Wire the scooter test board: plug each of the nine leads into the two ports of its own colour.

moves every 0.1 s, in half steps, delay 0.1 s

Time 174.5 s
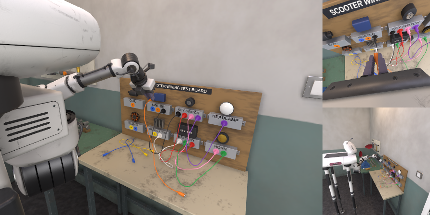C517 R491557450531575558588500452011e390545398

R511556583490498506500e538520527
R513544577495498504500e535516523
R511528557e528510516
R508516535
R504506516501500498500
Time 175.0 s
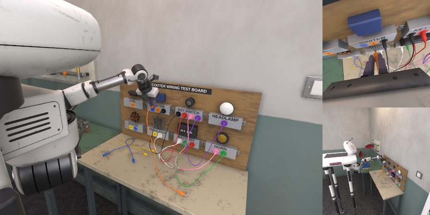C517 R494572471527582550588501452011e399550405

R502502508
hold
hold
hold
hold
R501510503
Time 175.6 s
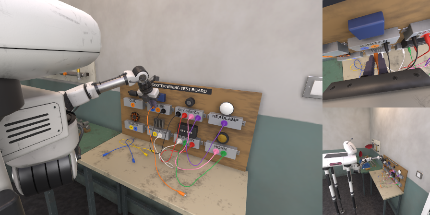C517 R494573473527582551588500452011e400551405

R501522505
R504530509
R505532512
R505524515
R507512516
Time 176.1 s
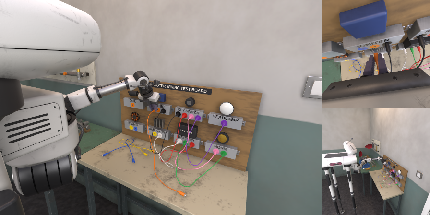C517 R495580475527582551588500452011e400554406

R510504515
R510500515
R507498516e513488505
R507498516e513488505
R509498517
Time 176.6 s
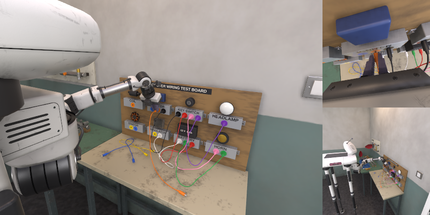C517 R497581479527583549588500452011e404554408

R511498520
R509498517
hold
hold
R501498505503500499500
R498498499500500500500
